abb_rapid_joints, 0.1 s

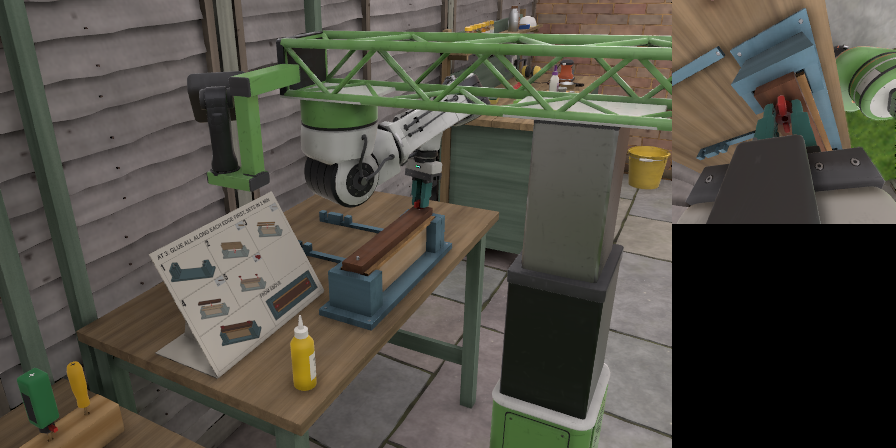R joints 112 105 -117 85 116 -68 67, 424 -575 164, 3 12 -99, -97 24 0, 21. Torso joints 461. Base. Camera -242 918 800, 50 -77 -39, -85 -53 -4
MoveAbsJ [112.1,104.6,-116.8,85.1,115.8,-68.1,66.8], vmax, fine, tool0;
g_MoveTo 20.8;
Set_torso [461.2];
Set_base [0.0,0.0,0.0];

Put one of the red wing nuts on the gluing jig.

MoveAbsJ [112.0,104.4,-116.7,84.9,115.6,-68.3,66.6], vmax, fine, tool0;
g_MoveTo 49.8;
Set_base [0.0,0.1,0.0];
